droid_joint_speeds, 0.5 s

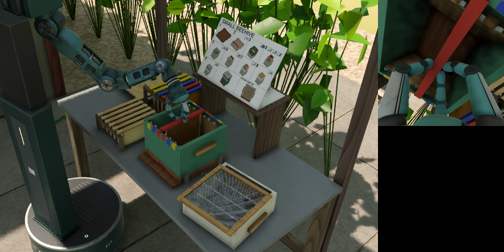R joints 59 35 82 -35 -76 -140, 303 -525 214, -4 -22 -97, 22 95 -23, 18, tips 0 -27 153, 11 6 149, -11 6 149. Torso joints 696. Base. Camera -912 -1509 1360, 63 49 -61, 62 -79 1

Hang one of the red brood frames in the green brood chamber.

[0.00, -0.02, -0.06, -0.01, 0.07, 0.05, 0.98, 0.000, -0.002, 0.001, 0.007, 0.004, 0.003, -0.004, 0.001, 0.002, 0.000, 0.000, 0.000, 0.000]
